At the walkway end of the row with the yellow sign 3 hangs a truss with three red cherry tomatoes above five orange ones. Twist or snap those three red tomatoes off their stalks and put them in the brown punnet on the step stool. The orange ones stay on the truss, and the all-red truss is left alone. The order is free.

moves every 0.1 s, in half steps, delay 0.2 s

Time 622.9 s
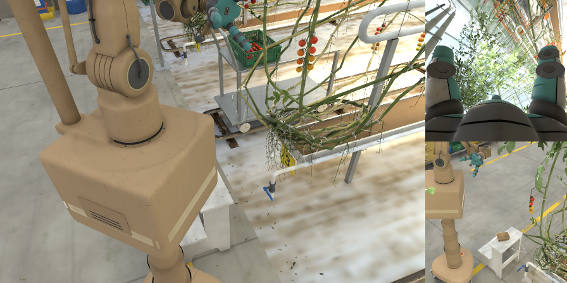C540 R514571455557507418578526556133t500420620i570540620m430540620e448497439

hold
R500504500e500506500
R500520500e500520500
R500536500e501536502
R500546500e501544502
R500546500e501544502
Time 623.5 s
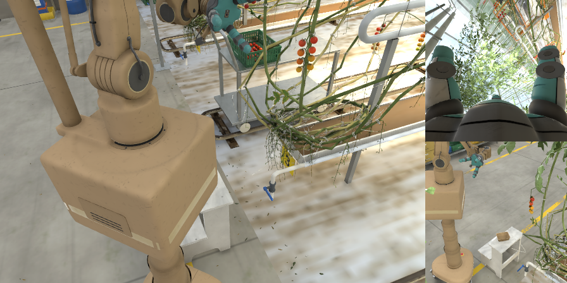C540 R514575455557507418578526556133t500420620i570540620m430540620e448500439

R499538498e498542494
R499522498e495528491
hold
hold
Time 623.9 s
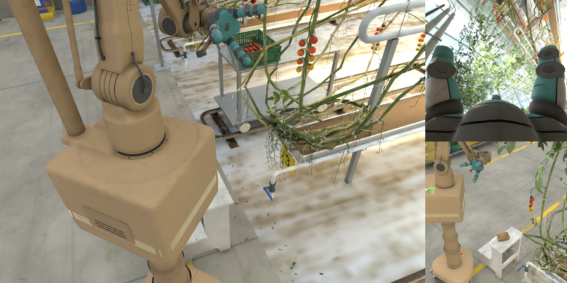C540 R514583455557507418578526556133t500420620i570540620m430540620e448509439

hold
hold
R517494507501500502500t500501500
R533490516504502507500t500504500i496498500m504498500
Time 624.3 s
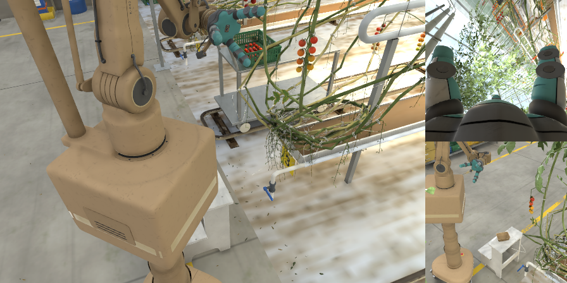C540 R514583455557507418578526556133t500420620i570540620m430540620e448509439

R548502522508504515500t500507500i493496500m507496500
R558522524511506525500t500510500i491495500m509495500
R559540522515508529500t500511499i491495499m509495499
R557552519518508532500t500511499i491495499m509495499
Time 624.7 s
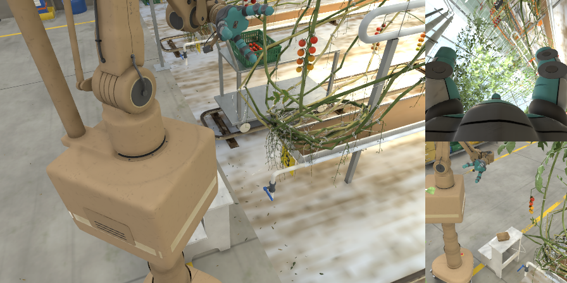C540 R521583458554514417578530556128t500425620i564537620m436537620e449509439

R550558518520508533500t500511499i491495499m509495499
R546560516522508534500t500511500i491495500m509495500
R541560517525508534500t500511500i490494500m510494500
R540562518526506533500t500511500i490494500m510494500
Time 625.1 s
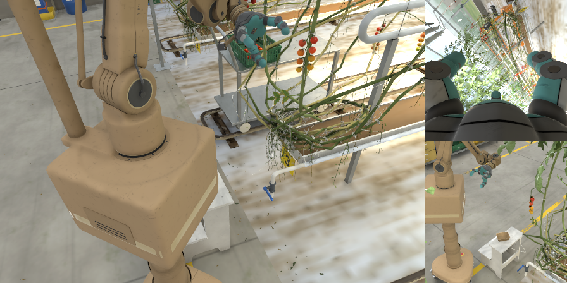C540 R533595463541538417572541555100t500440619i553530619m447530619e458512446

R537560521526506530500t500512500i490494500m510494500
R534558521526506530500t500512500i490494500m510494500
R533554522528506529500t500512500i490494500m510494500
R532552525529506527500t500512500i490494500m510494500
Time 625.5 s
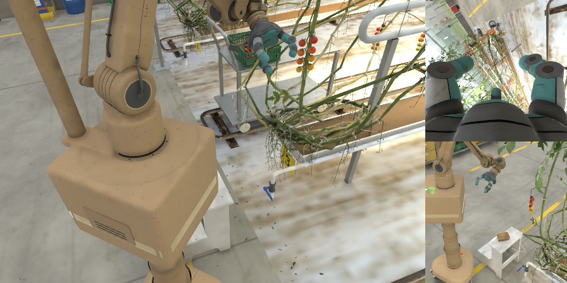C540 R541608467526560424565547560075t500453619i542524620m458524620e467515450

R531548526532506528500t500512500i489494500m511494500
R531546529532506528500t500511500i489494500m511494500
R532542530532506525500t500505500i493496500m507496500
R533538532532504525500t500504500i495497500m505497500
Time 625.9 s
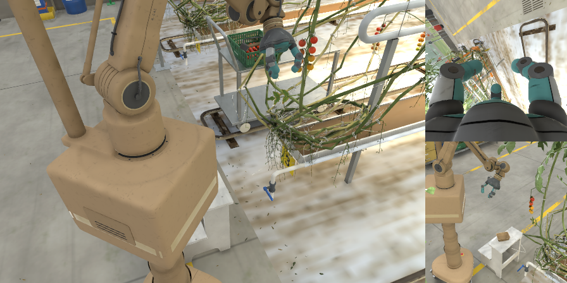C540 R547619473509578438559546567048t500467620i531518620m469518620e475519452

R532532533534504524500i497498499m503498499
R533528535533506522500t500506497i493496496m507496496
R536522538534506521500t500501499i498499499m502499499
R537518539536504519500t500503499i495497498m505497498
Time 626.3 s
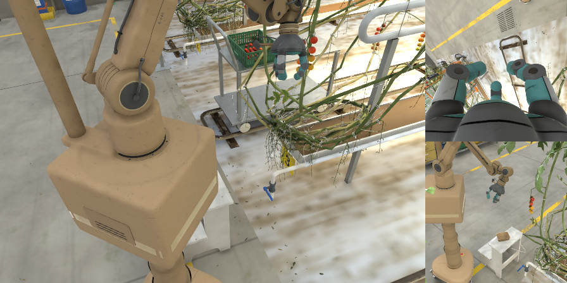C540 R554626480493590457554539574037t500472619i525515619m475515619e483524453

R537514539537504518500t500504498i493496497m507496497
R540508540537504518500t500506498i492495496m508495496
R543504540539506517500t500497502i503502502m497502502
R544498541539506514500
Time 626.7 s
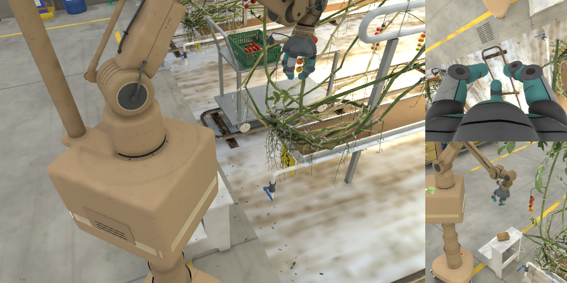C540 R562629488479596481552527581024t500476617i519511616m481511616e491529453

R544492541539506514500
R547488541539506514500
R551484540539506511500
R554478540540506510500
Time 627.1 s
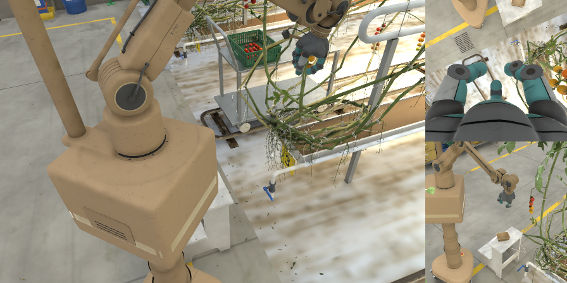C540 R571628497468594508554511584035t500472620i524514619m476514619e499535452

R554474540540506510500
R555470542540506510500
R555466545539506508500
R556464546539508505500
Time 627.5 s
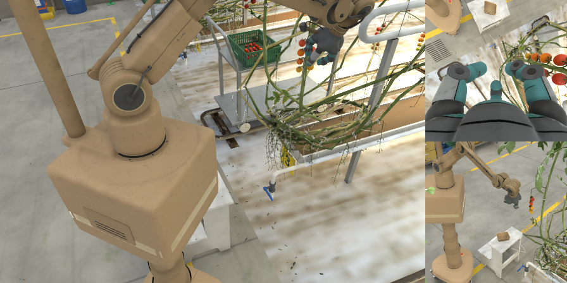C540 R582623506462586535557492582036t500471620i524514619m476514619e507543450

R552466550538508507500
R543468553535508507500
R530478556528506505500
R516488555521504503500
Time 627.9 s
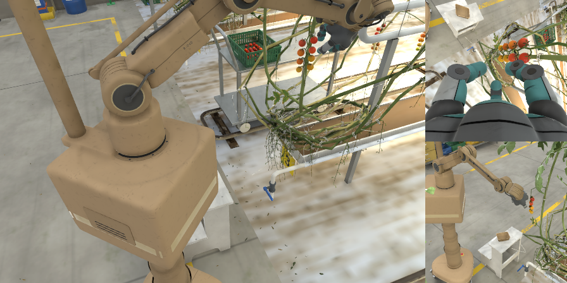C540 R593616516460572557562475575036t500471620i524514619m476514619e514554450

R504498547
R496502532506502500500
R495502518
R495500510
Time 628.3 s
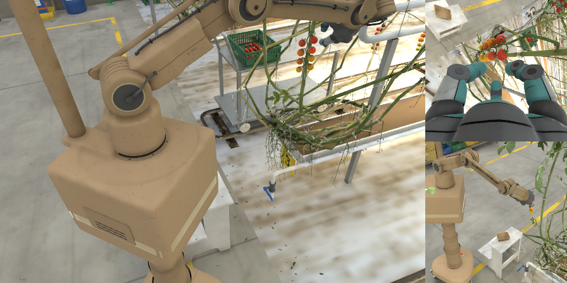C540 R595615526460565564563469571036t500471620i524514619m476514619e517560453

hold
R498500501
hold
hold
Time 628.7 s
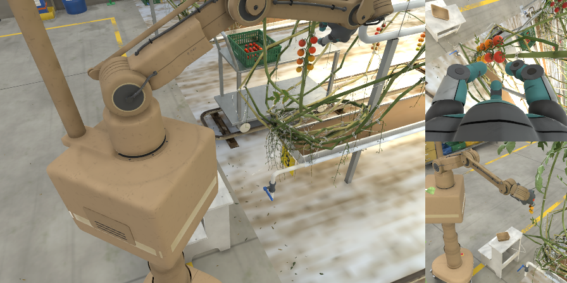C540 R595615527461565565564468570036t500471620i524514619m476514619e516559454

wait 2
R490508516
R485514532502500499500
R479520540
R479524534502498499500
R481522527
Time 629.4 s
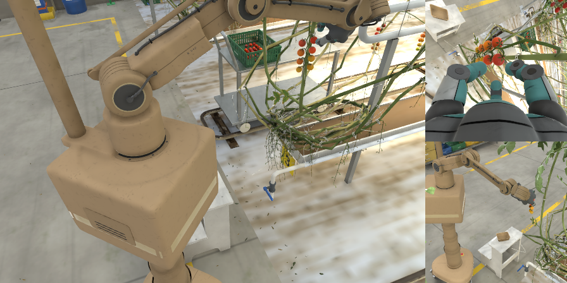C540 R593617531461565565563468570036t500471620i524514619m476514619e515560456

R487518519
R493514514
R495510510
R495506507
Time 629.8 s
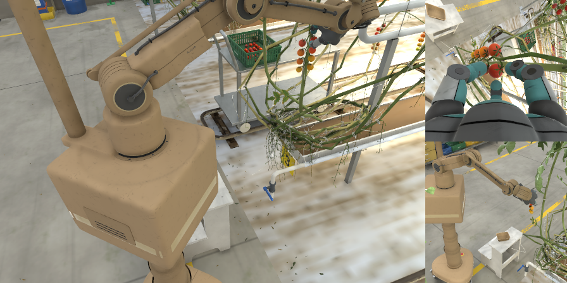C540 R589621536460565565563467571036t500471620i524514619m476514619e515560458

hold
hold
hold
hold
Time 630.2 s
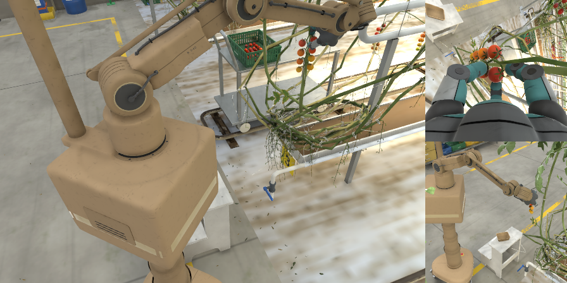C540 R589622538460565565563467571036t500471620i524514619m476514619e515561459

Rt500504500i497499500m502499500
Rt500505500i496498500m504498500
Rt500506500
Ri496498500m504498500
Rt500502499i498499499m502499499
Rt500504497i495497497m504497497
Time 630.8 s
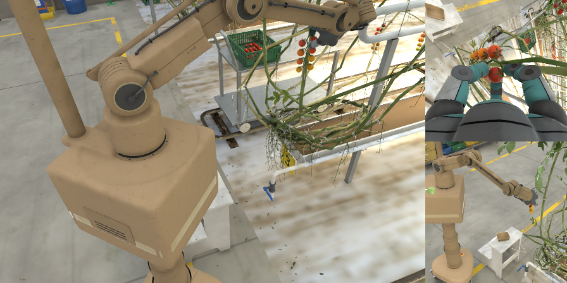C540 R589622538460565565563467571028t500476620i521512620m479512620e515561459

Rt500506496i493496495m507496495
hold
Rt500506497
hold
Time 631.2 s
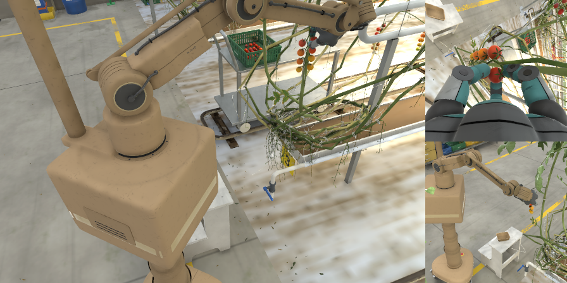C540 R589623538460565565563467571023t500478619i519511618m481511618e515561459

hold
R499502498
R499504498498502501500
R500504500494506500500
R500502500490510498500
R499500498485514498500
R499498498480518496500
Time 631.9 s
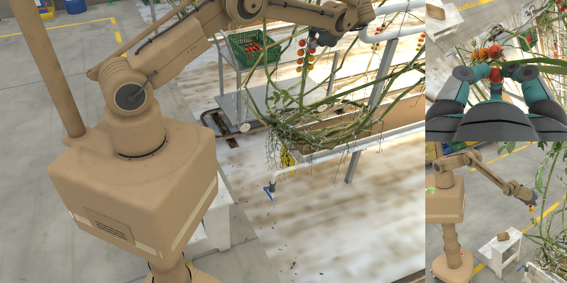C540 R589624538463567564565469569023t500478619i519511618m481511618e514559459

R498498501478520496500
R498500501480520496500
R498500501483516496500
R497500500487512498500
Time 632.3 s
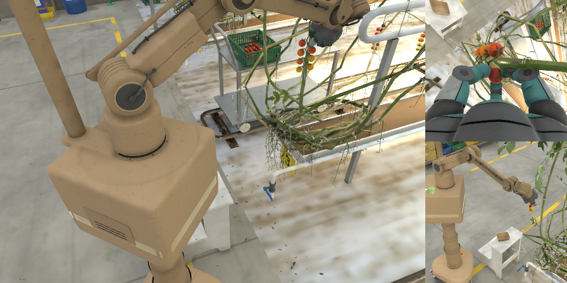C540 R589624538473576558573477564023t500478619i519511618m481511618e510553460

hold
R499498498497502500500
hold
hold
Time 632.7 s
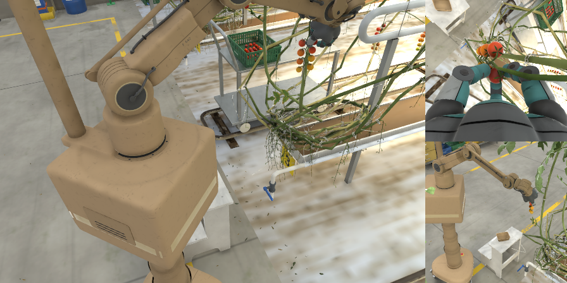C540 R588624538477580555576480561023t500478619i519511618m481511618e509551460

R503500497
R506500495
R511500491
R515500487
R521498479
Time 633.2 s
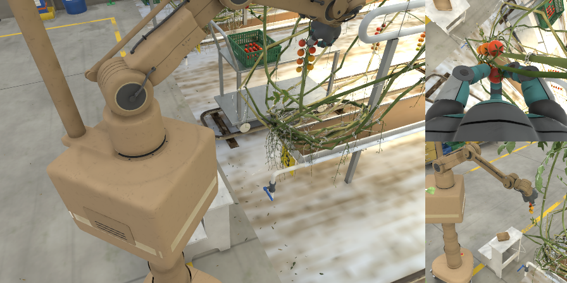C540 R589624537477580555576480561023t500478619i519511618m481511618e509552460

R526498475
R533498471
R532500467
R516500454498500501500
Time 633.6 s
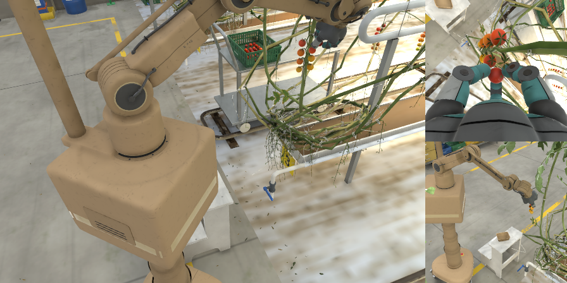C540 R594624533477580555576480561023t500478619i519511618m481511618e512555458

R489502445496500501500
R451512447493502504500
R419526462488502508500
R400538483485500510500
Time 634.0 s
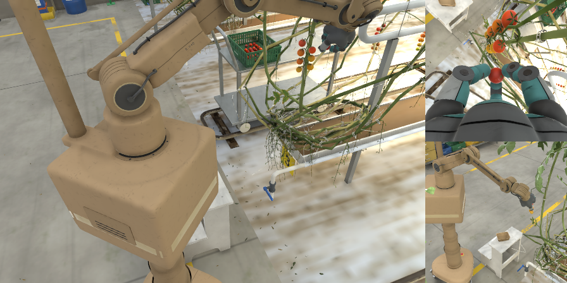C540 R596624524476581554577482562023t500478619i519511618m481511618e511550454

R398544502482500510500
R399546512482502510500
R398548514481502509500
R398548517481502509500
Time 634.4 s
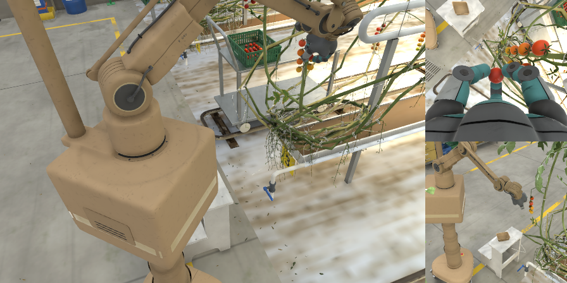C540 R576632521472584546578493562023t500478619i519511618m481511618e503541455

R401548520483502507500
R402548522483502507500
R402548519480502507500
R402548519478502506500
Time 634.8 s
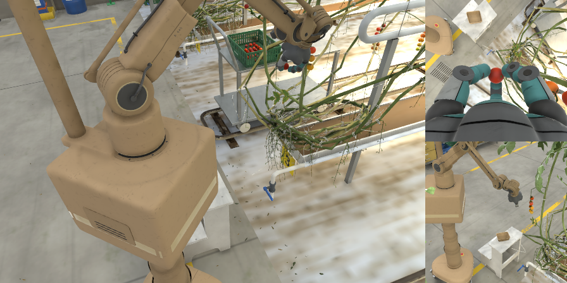C540 R556642524468588536580504560023t500478619i519511618m481511618e497538460

R402548519480504504500
R401548520480504502500
R402548519479504500500
R404548520479504500500
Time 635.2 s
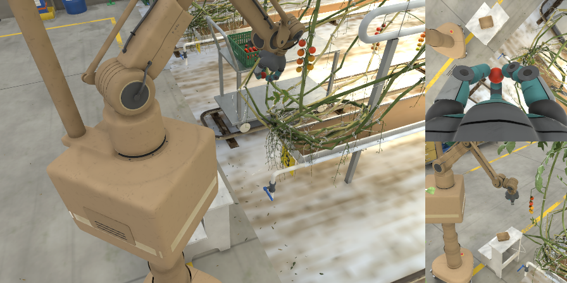C540 R536653528466591524581515557023t500478619i519511618m481511618e492538468

R404550520479506500500
R404550520477506498500
R402548522478506496500
R403548523478508493500
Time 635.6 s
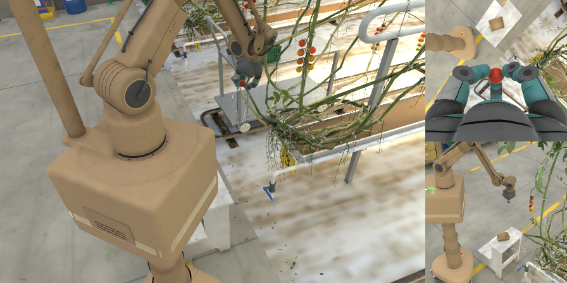C540 R518662531467594513583522552023t500478619i519511618m481511618e488540474

R403548526478508490500
R405548528479508489500
R407548531481508487500
R407550533483508486500
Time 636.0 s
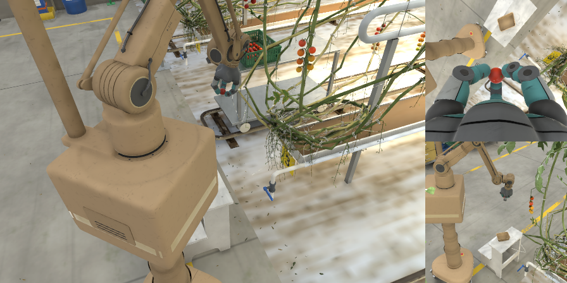C540 R496673537474596498587525542023t500478619i519511618m481511618e477546488

R408552535484510485500
R411556535486510483500
R417560536488508484500
R431562534491506487500
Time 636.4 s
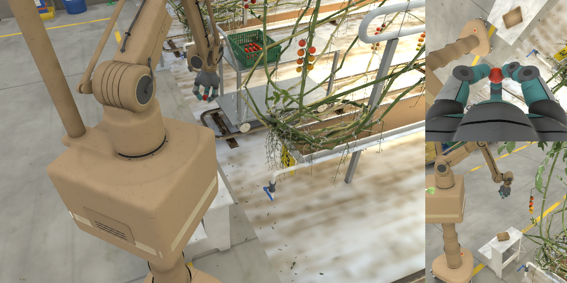C540 R477684544483598487592520533023t500478619i519511618m481511618e465554500

R446560529495504491500
R465554520498502494500
R478546514499502496500
R489534509
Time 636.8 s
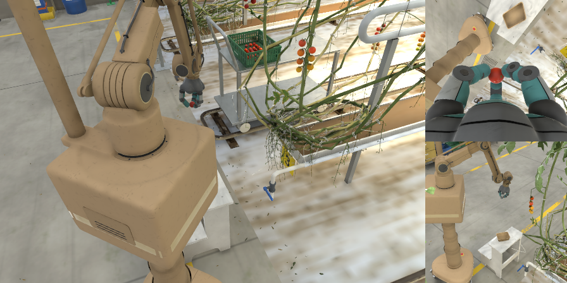C540 R463697550492598482595513529023t500478619i519511618m481511618e456566508

R495522504
R500510500
hold
hold
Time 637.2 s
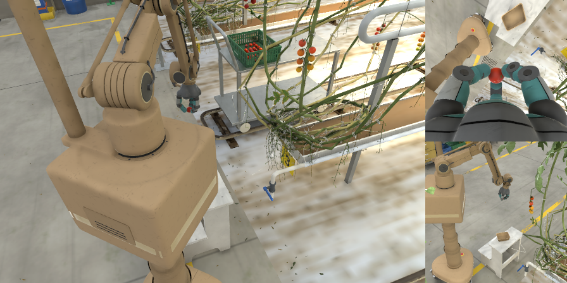C540 R461704552493598481595512528023t500478619i519511618m481511618e455571510

R500498500
hold
hold
R500498500
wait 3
R500502500
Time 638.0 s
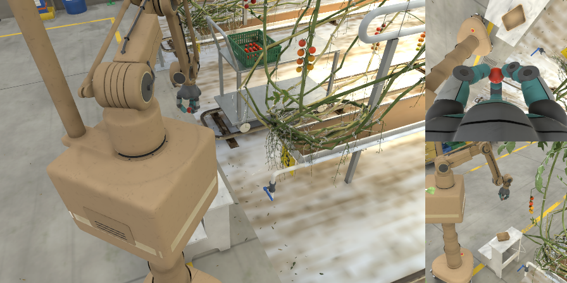C540 R461704552493598482595512528023t500478619i519511618m481511618e455571510

R500508500e503510500
R502518499e500518500
R502528499e500528500
R500538500e501538502
R499550498e500550500
